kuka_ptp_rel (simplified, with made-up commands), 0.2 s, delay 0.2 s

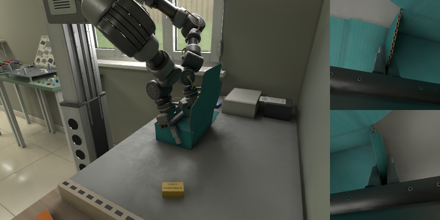R joints 58 15 -117 90 -48 -53 -12, 440 -137 832, 38 -6 -92, -18 -98 0, 9. L joints 57 13 -116 81 -34 -45 -43, 478 90 818, 39 -6 -92, -16 -99 0, 2. Torso joints 946. Base. Camera 625 -751 1224, -34 86 -39, 94 35 -3

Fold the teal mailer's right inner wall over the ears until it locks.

R: PTP_REL {A1 -0.27, A2 0.03, A3 0.17, A4 0.03, A5 -1.31, A6 -1.14, A7 1.04}
R: GRIP(23.6)
L: GRIP(0.4)
